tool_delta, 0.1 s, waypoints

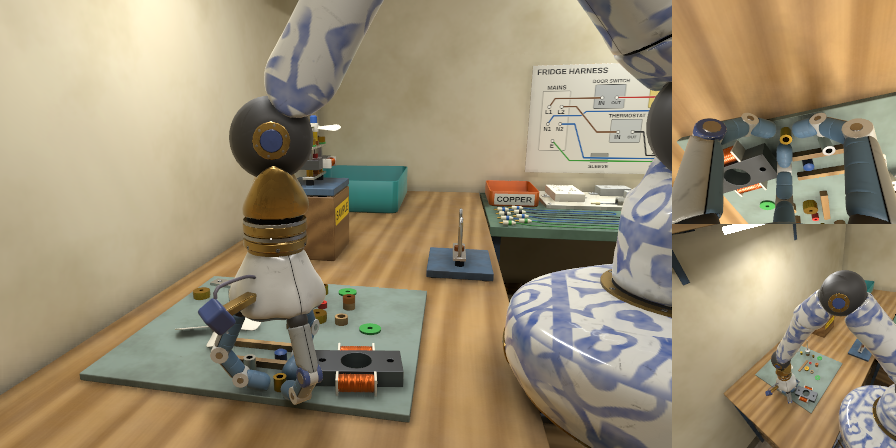R -60 279 443, -1 100 0, -55 -1 83, 21, tips 0 -18 132, 16 9 132, -16 10 132. Base. Camera 290, 0 24 97, 100 1 0

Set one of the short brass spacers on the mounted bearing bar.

R500500500500500500499t500502500i500500500m500500500 B500500500
